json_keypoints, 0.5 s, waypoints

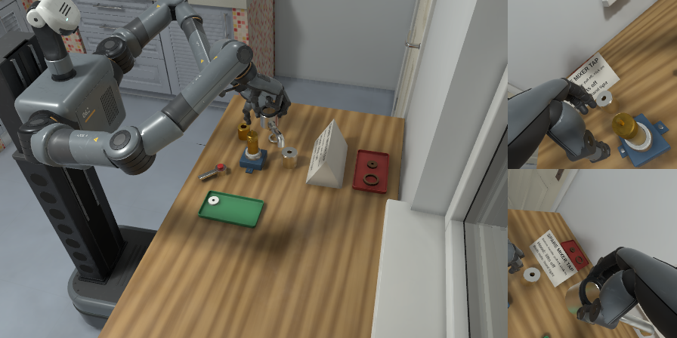R 632 57 315, 4 -9 -100, 94 34 1, 43, tips 17 15 124, 26 74 125, 6 74 125, -14 43 57. L 568 209 148, 0 -1 -100, -100 8 -1, 63, tips 17 -7 124, 27 -86 125, 6 -86 125, -13 -40 67. Base. Camera 840 -939 1077, -18 69 -70, 98 22 -4
{"right": {"points": [627.2, 67.2, 434.6, 602.9, 46.1, 314.9, 661.6, 67.4, 315.5], "thumb": [16.8, 14.8, 123.6], "index": [26.0, 73.9, 124.8], "middle": [5.6, 73.7, 124.7], "ring": [-13.5, 42.8, 56.8]}, "left": {"points": [567.1, 209.6, 268.2, 526.5, 212.0, 148.0, 608.8, 205.6, 148.4], "thumb": [17.0, -7.0, 123.6], "index": [27.2, -86.3, 125.0], "middle": [5.6, -85.9, 124.7], "ring": [-13.1, -40.2, 66.6]}, "base": [0.0, 0.0, 0.000]}

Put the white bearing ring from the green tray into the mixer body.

{"right": {"points": [547.5, 176.4, 331.8, 529.9, 157.6, 212.2, 574.6, 173.9, 212.5], "thumb": [23.4, 66.8, 101.7], "index": [24.0, 46.0, 116.4], "middle": [5.6, 45.9, 111.7], "ring": [-13.4, 42.4, 56.8]}, "left": {"points": [596.8, 297.2, 168.8, 557.6, 299.0, 48.1, 640.2, 293.2, 49.6], "thumb": [16.8, -7.1, 123.6], "index": [27.0, -86.0, 125.0], "middle": [5.6, -85.7, 124.7], "ring": [-13.3, -40.1, 65.9]}}
